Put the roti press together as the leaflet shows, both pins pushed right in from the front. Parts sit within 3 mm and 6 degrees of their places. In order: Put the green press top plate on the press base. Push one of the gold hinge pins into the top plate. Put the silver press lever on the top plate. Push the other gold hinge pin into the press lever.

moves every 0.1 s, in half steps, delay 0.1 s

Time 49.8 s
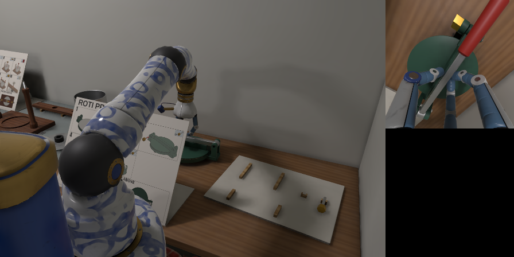C526 R489642524496600500536502593015t500478646i507508645m491508643e481553448

Rt500498501i512503502m492503503
Rt500502500i506501501m494501502
Rt500503500m497501501
hold
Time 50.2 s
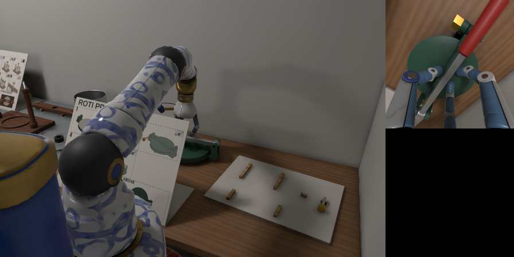C526 R489642524496600500536502593030t500476646i520512646m481511646e481553448

hold
R500494500m499500500
R500486500
R502476499
R501468497
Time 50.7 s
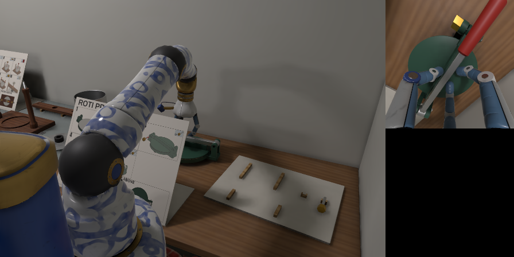C526 R489641524496600500536501593030t500477646i520512646m480511646e481553447

R504474495508506502500
R507484493519514504500e524442461
R513482484532524505500e534420443
R520478476542532505500e532406427
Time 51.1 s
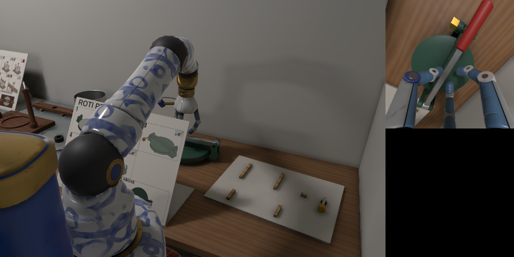C526 R490636523495600507540495591030t500477646i520512646m480511646e483545443

R532478466545538505500
R549482452543542507500
R568490436537542508500
R583494426533542509500
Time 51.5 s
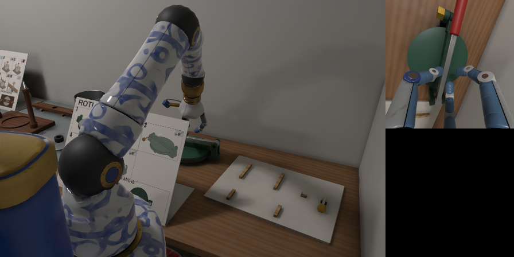C526 R498632517498592540564471571030t500477646i520512646m480511646e489526427

R589496422530544508500
R589498422528544510500
R589498422527542511500
R593498419524544510500
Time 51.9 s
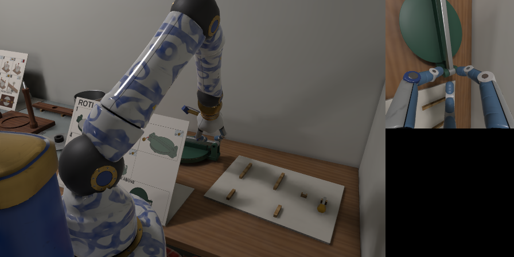C526 R519630499511579560586463534030t500477646i520512646m480511646e502520406

R592498422518544512500
R590500423513544515500
R592502425509544516500
R592502425502546518500
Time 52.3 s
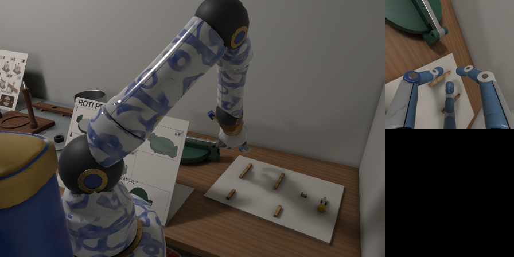C526 R540630481524573564595470499030t500477646i520512646m480511646e510521391

R593504424496546519500
R593504424491546523500
R593506424487546526500
R594506425482546530500
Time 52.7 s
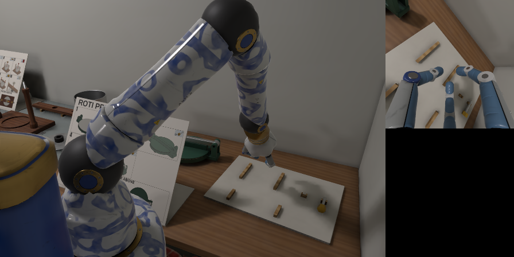C526 R561631464532579552593485466030t500477646i520512646m480511646e510520388

R594504425480546531500
R591506428480546531500e505524550
R587514433478546532500e521544549
R581526437477546533500
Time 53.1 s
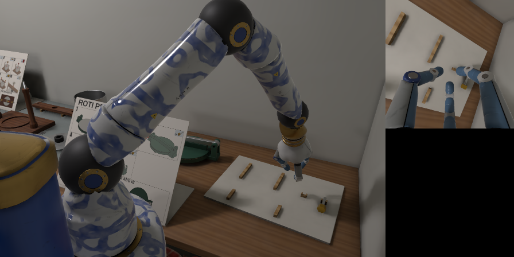C526 R580633447525592531578499438031t500477646i520512646m480511646e512525397

R564540451475544531500
R548548464477540530500
R531542478483532524500
R518530488489522515500
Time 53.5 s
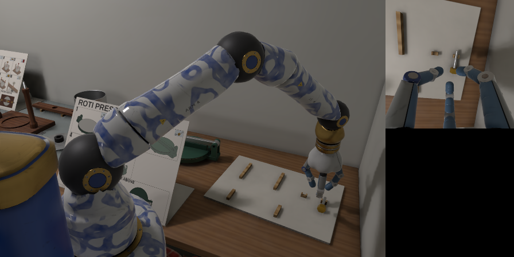C526 R593642437508599510555504416031t500477646i520512646m480511646e521544405

R508514494493510507500
hold
R500500500499500498500
hold
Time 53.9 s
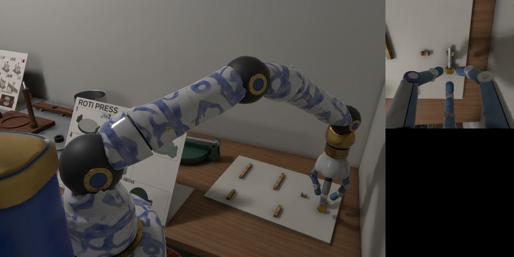C526 R594645436503600506548504413031t500477646i520512646m480511646e523549406

hold
R500520500
R499540498t500502500i499499500m502499500
R499544498t500504500i497498500m504498500
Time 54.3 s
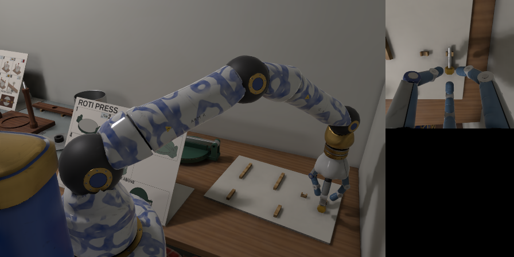C526 R594648436504600505548503413030t500477646i520512646m480511646e523551407

R497536499t500504500
R498522501502502499500t500504500i497498500m504498500
Rt500504500i497498500m504498500
Rt500504500i497498500
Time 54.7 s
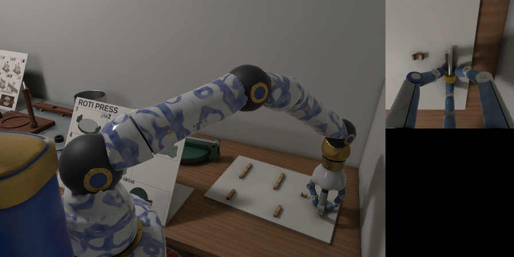C526 R594654436504600506548503412022t500482646i517510646m484509646e524554407

Rt500499500i496498500m499500500
R500500500t500504498i495498498m505497497
Rt500511495i487493493m515491492
R500498500t500518491i480489487m523487486
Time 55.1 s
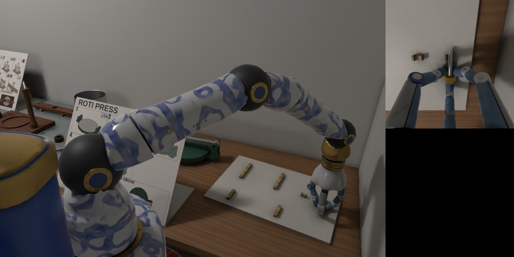C526 R594654436504600506548503412020t500483646i515508647m484509646e524554407

R500484500t500518490i479490486m524486484
R500468500t500516491i481493489m524485484
R500450500t500513493i483496491m524484483
R500438500i482497491
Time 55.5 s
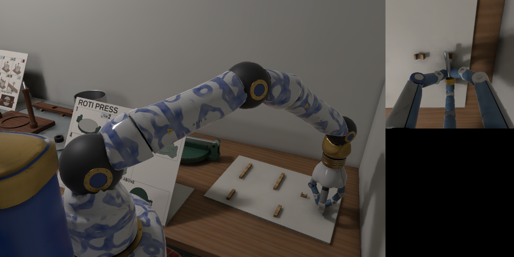C526 R594651436504600506548503412012t500488644i512503643m486509646e524552407

R500432500
R499438498m523484484
R502452499
R500466500i482498491
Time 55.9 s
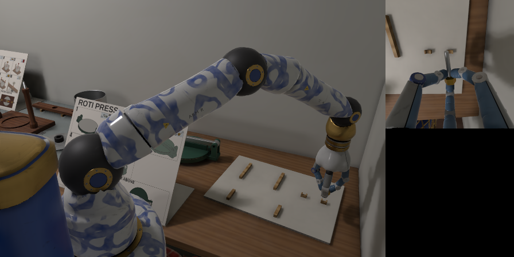C526 R594636436504600506548503412012t500488644i512504644m486509646e520543406

R500482500
Ri481499491m523484484
hold
hold
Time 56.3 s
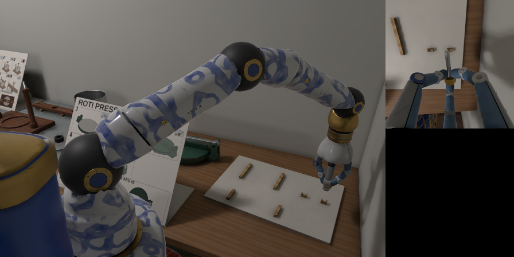C526 R594633436504600506548503412012t500488644i511504644m485509646e520542406

R484500509498498501500
R466500521t499512493i481500491m523483483
R444498536498498501500
R427496545497498502500
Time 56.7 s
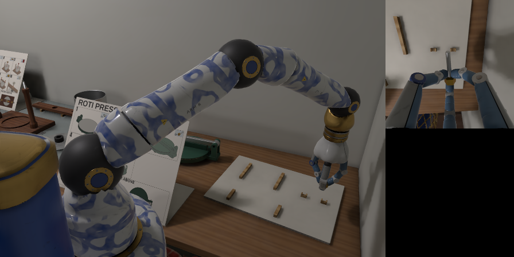C526 R591633438504600505548503412012t500488644i511505644m485509646e518540407

R417498549497498502500
R413498553497498502500t499511494i483500492e457462522
R413498553497498502500
R414498554497498502500t499511494m526484482
